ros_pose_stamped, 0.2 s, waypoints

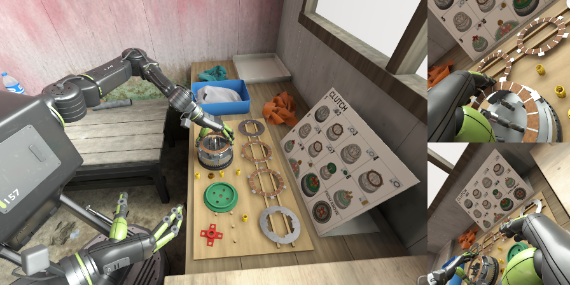R 430 28 1077, -19 97 -11, 96 16 -24, 96, tips 15 -12 123, 21 106 124, 4 106 125, -13 107 122, -28 104 102. L 433 418 896, 3 -3 -100, -92 -38 -2, 96, tips 16 20 119, 22 -113 121, 4 -113 122, -12 -110 120, -29 -100 105. Base. Camera 648 -151 1477, -26 68 -69, 95 32 -4
right_pose: {position: {x: 0.4301, y: 0.0279, z: 1.0772}, orientation: {x: -0.540, y: -0.515, z: -0.356, w: 0.562}}
right_gripper: {position: 0.0960}
right_thumb: {thumb_x: 0.0149, thumb_y: -0.0120, thumb_z: 0.1231}
right_index: {index_x: 0.0211, index_y: 0.1056, index_z: 0.1242}
right_middle: {middle_x: 0.0039, middle_y: 0.1063, middle_z: 0.1253}
right_ring: {ring_x: -0.0126, ring_y: 0.1067, ring_z: 0.1216}
right_little: {little_x: -0.0282, little_y: 0.1044, little_z: 0.1022}
left_pose: {position: {x: 0.4327, y: 0.4176, z: 0.8957}, orientation: {x: 0.830, y: -0.557, z: 0.021, w: 0.004}}
left_gripper: {position: 0.0960}
left_thumb: {thumb_x: 0.0158, thumb_y: 0.0197, thumb_z: 0.1192}
left_index: {index_x: 0.0218, index_y: -0.1132, index_z: 0.1210}
left_middle: {middle_x: 0.0039, middle_y: -0.1134, middle_z: 0.1221}
left_ring: {ring_x: -0.0122, ring_y: -0.1097, ring_z: 0.1198}
left_little: {little_x: -0.0292, little_y: -0.1004, little_z: 0.1045}
base: {forward: 0.0000, left: 0.0000, turn_left: 0.000}

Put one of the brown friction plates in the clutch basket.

right_pose: {position: {x: 0.4302, y: 0.0276, z: 1.0772}, orientation: {x: -0.540, y: -0.515, z: -0.357, w: 0.562}}
left_pose: {position: {x: 0.4330, y: 0.4168, z: 0.8832}, orientation: {x: 0.830, y: -0.557, z: 0.020, w: 0.001}}
left_thumb: {thumb_x: 0.0141, thumb_y: 0.0159, thumb_z: 0.1202}
left_index: {index_x: 0.0215, index_y: -0.1094, index_z: 0.1227}
left_middle: {middle_x: 0.0045, middle_y: -0.1109, middle_z: 0.1227}
left_ring: {ring_x: -0.0122, ring_y: -0.1081, ring_z: 0.1205}
left_little: {little_x: -0.0298, little_y: -0.1028, little_z: 0.1027}
base: {forward: 0.0000, left: -0.0001, turn_left: 0.000}
